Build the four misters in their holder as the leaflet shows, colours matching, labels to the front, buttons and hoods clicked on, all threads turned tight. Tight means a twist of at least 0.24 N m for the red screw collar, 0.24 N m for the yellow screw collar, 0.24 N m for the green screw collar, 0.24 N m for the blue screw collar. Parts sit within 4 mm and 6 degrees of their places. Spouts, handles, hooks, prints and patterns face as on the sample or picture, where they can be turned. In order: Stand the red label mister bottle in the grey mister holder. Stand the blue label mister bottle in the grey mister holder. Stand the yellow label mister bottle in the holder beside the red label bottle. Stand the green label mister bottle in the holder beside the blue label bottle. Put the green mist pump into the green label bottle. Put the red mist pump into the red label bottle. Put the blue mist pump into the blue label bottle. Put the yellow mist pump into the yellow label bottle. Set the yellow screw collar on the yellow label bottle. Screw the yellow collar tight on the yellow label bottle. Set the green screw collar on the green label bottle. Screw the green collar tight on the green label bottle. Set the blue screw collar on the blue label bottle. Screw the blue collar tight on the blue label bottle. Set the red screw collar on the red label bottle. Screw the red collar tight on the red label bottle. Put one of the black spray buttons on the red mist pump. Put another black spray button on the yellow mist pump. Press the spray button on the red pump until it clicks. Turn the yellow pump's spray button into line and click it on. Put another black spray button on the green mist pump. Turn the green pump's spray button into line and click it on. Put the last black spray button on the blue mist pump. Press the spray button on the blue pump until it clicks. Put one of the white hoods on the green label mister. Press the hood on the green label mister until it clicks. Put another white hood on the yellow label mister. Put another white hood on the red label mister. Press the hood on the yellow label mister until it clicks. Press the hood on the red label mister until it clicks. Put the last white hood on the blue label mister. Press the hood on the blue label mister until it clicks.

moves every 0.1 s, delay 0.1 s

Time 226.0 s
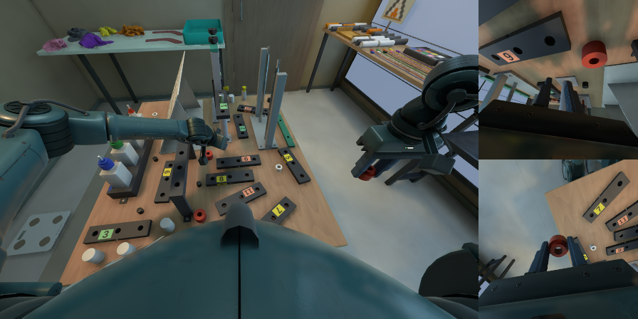C550 R579586306500600500400500500035e634526255 L486628372527581553411500545025e415550305 E500550

L493504513500501500500
L493504513499501501500
L493504514498500501500
L494502514498498501500
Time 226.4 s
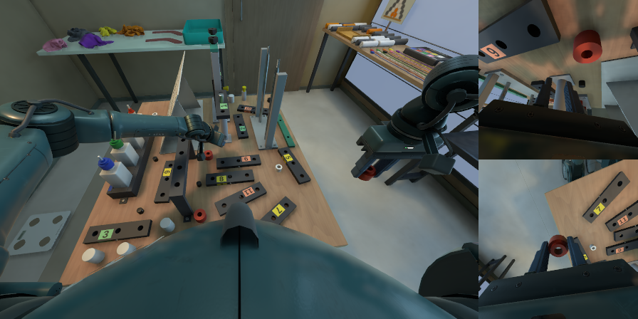C550 R579586306500600500400500500035e634526255 L483629378527581551411500546025e417550306 E500550

L494502513498497501500
L494502513498496501500
L493502514498496501500
L493502514497496501500
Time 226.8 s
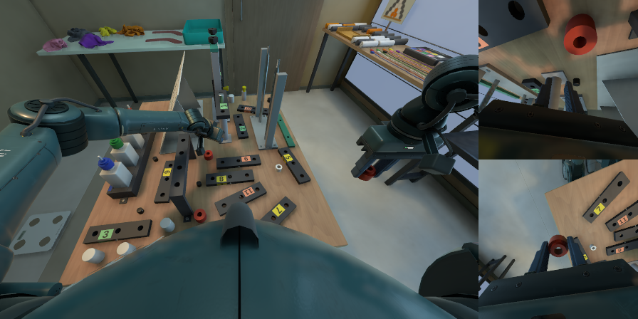C550 R579586306500600500400500500035e634526255 L480630384523583550409500542025e420551307 E500550

L492502513497495501500
L490501512498493501500
L487500510499491501500
L488500511500492500500
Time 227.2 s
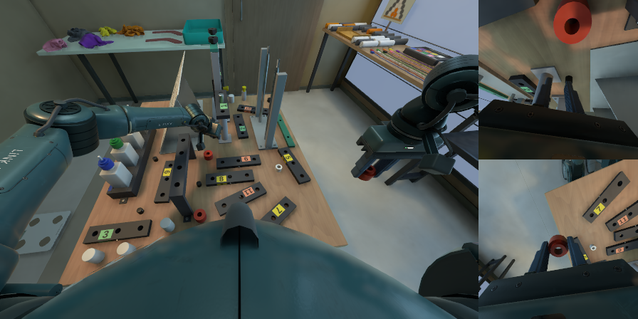C550 R579586306500600500400500500035e634526255 L476631389518585549406500534025e424552309 E500550

L491501513500494500500
L495501513
L497501511
hold
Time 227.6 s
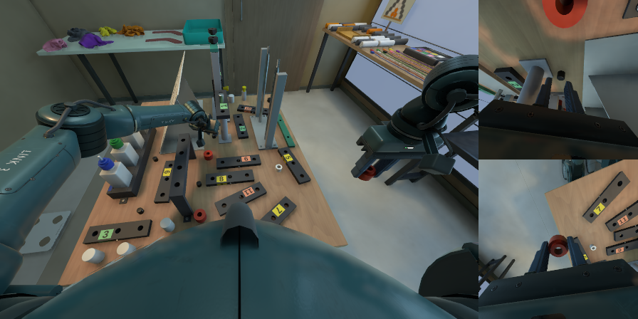C550 R579586306500600500400500500035e634526255 L473631394514586550404500527025e427553309 E500550

L499500502
L500499500500500500500
hold
L500500501
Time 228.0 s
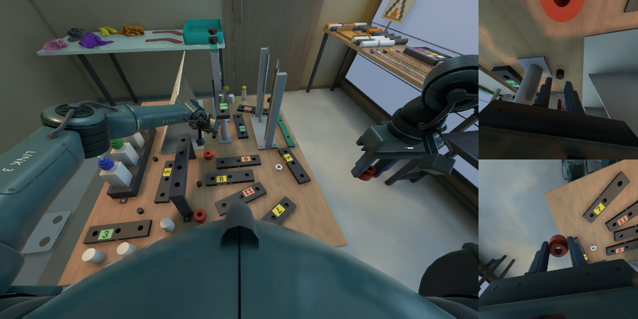C550 R579586306500600500400500500035e634526255 L473631395514586550404500527025e428554309 E500550

L501503504501500500500
L502506508502500500500
L502511511503500499500
L501515512504500499500
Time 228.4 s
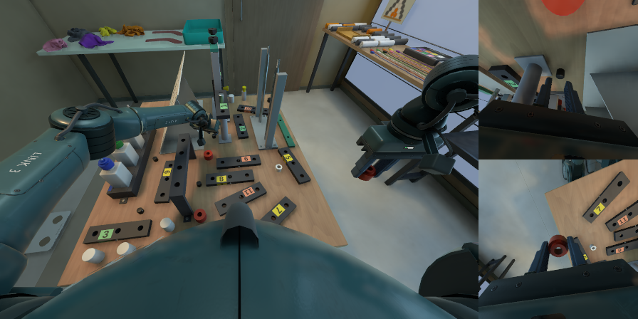C550 R579586306500600500400500500035e634526255 L473633397514585551404500527025e430555309 E500550

L500517508
L500516503
L500512500
L500508500
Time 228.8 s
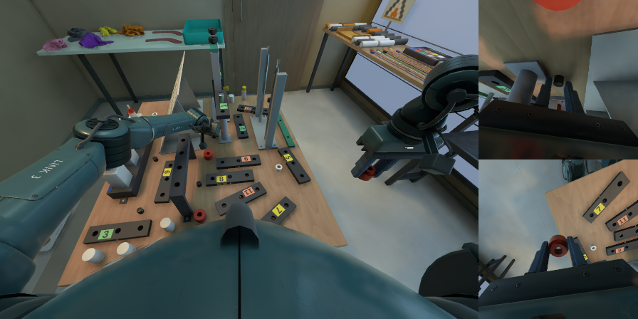C550 R579586306500600500400500500035e634526255 L473639400515583554404499527025e436561309 E500550

hold
L501506500499500500475
hold
hold
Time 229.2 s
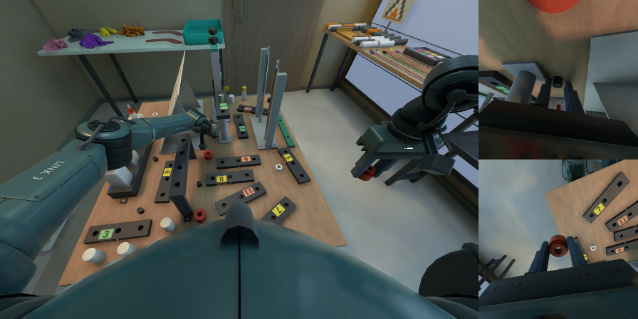C550 R579586306500600500400500500035e634526255 L473640400516583554404500528021e436562309 E500550

hold
L502504500500500500500
hold
hold
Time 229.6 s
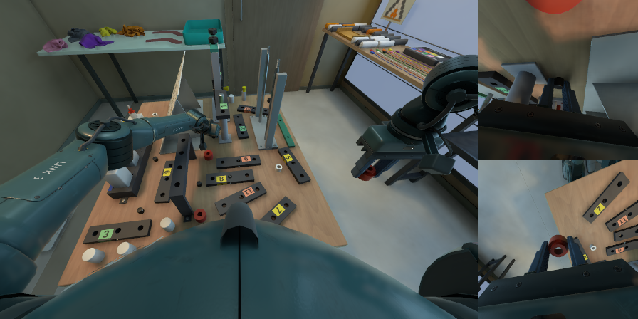C550 R579586306500600500400500500035e634526255 L473640400515583554404500527017e437562309 E500550

L502500499
L501495498
L501489496499500500500
L498484495498500501500
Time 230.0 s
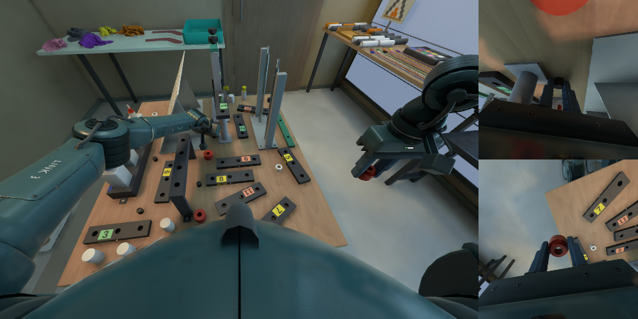C550 R579586305500600500400500500035e634526255 L473639399515583554404500527017e435562309 E500550

L498485493498500501500
L499487492498500501500
L500489490498500500500
L502491488497500500500
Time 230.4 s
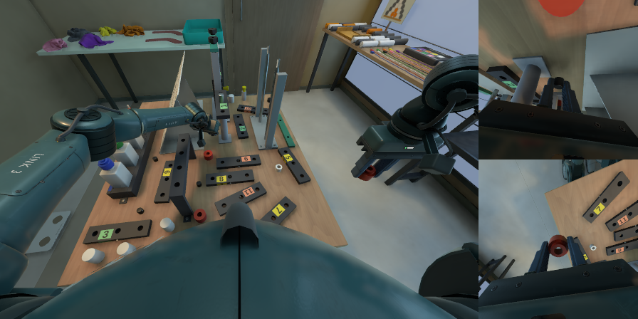C550 R579586306500600500400500500035e634526255 L473633396514585551404499527017e430556309 E500550

L503495486498501500500
L505498486500502500500
L508500488501505500500
L512500489501508500500
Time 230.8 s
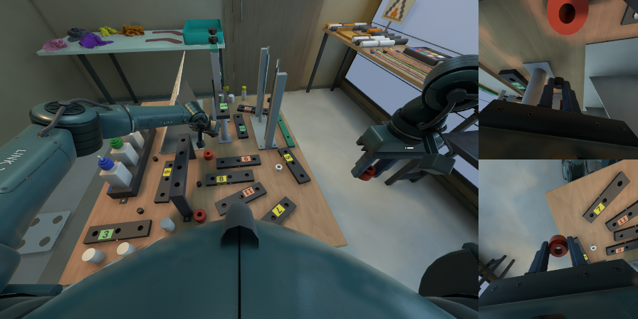C550 R579586306500600500400500500035e634526255 L475631391515585550404500529017e426552309 E500550

L512499489501509500500e496495500
L511499488501507499500
L509498488502506499500
L507498487502505499500
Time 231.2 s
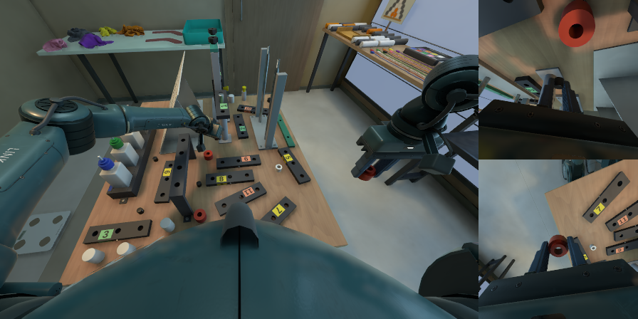C550 R579586306500600500400500500035e634526255 L479631386521584549408500540017e423551309 E500550

L506498487503504499500
L506499486503503498500
L506498486502502499500
L507497485502502500500
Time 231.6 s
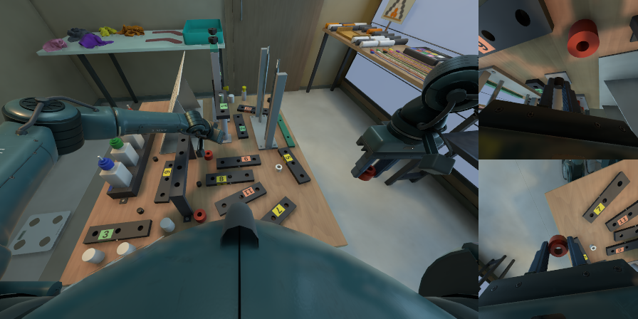C550 R579586306500600500400500500035e634526255 L482630380526582551411500545017e419550307 E500550

L508495483
L510494481501500499500
L511494480500499499500
L510495479500498500500
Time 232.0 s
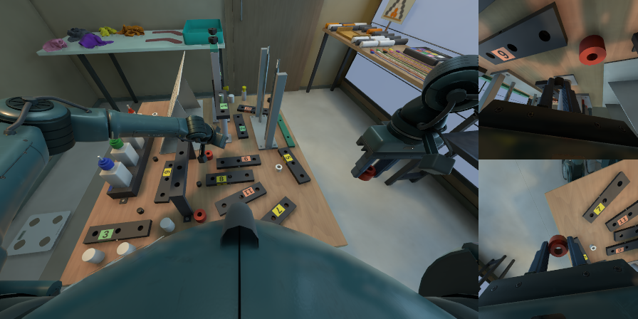C550 R579586306500600500400500500035e634526255 L486628373527581553411500546017e416549306 E500550

L508495482
L507495486500499499500
L504492493
L501487497
